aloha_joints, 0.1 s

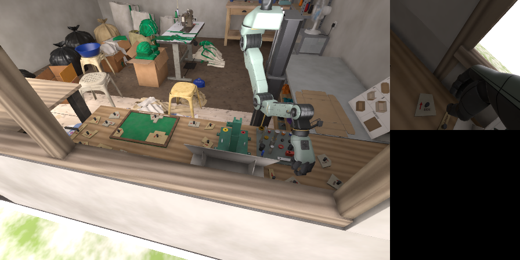R joints -112 49 75 -5 -88 7, -211 702 168, 0 -1 -100, -24 97 -1, 25, tips 20 34 149, 31 78 150, 8 78 150, -13 48 80. Torso joints 580. Base. Camera 124 1271 886, 19 -69 -70, -97 -24 -2
[-1.963, 0.859, 1.308, -0.091, -1.535, 0.124, 0.22, 0.020, 0.034, 0.149, 0.031, 0.078, 0.150, 0.008, 0.078, 0.150, -0.013, 0.048, 0.080, 0.580, 0.000, 0.000, 0.000]

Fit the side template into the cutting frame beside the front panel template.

[-2.026, 0.812, 1.242, -0.201, -1.437, 0.300, 0.22, 0.020, 0.033, 0.149, 0.031, 0.078, 0.150, 0.008, 0.078, 0.150, -0.013, 0.048, 0.079, 0.580, 0.000, 0.000, 0.000]
